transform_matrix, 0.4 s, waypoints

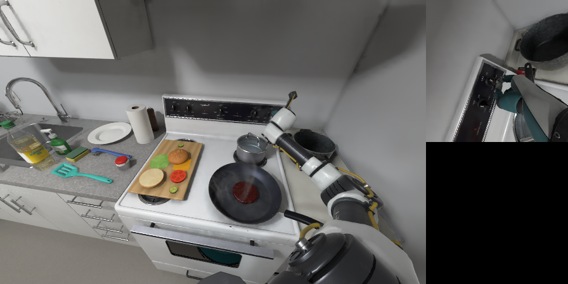R 524 -688 241, 96 -12 -24, -23 -84 -49, 0, tips 33 78 94, 28 110 122, 5 40 64, -10 37 59, -22 38 54. Base. Head -33 37. Camera 67 -54 619, 67 -43 -61, -54 -84 0
matrix: 0.141 -0.228 0.963 0.524 -0.522 -0.844 -0.123 -0.688 0.841 -0.485 -0.238 0.241; gripper: 0.000; thumb: 0.033 0.078 0.094; index: 0.028 0.110 0.122; middle: 0.005 0.040 0.064; ring: -0.010 0.037 0.059; little: -0.022 0.038 0.054
base: 0.000 0.000 0.000
head: -0.576 0.646

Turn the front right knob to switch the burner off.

matrix: 0.143 -0.227 0.963 0.532 -0.521 -0.845 -0.121 -0.712 0.841 -0.485 -0.239 0.236; middle: 0.005 0.040 0.063; little: -0.022 0.037 0.054
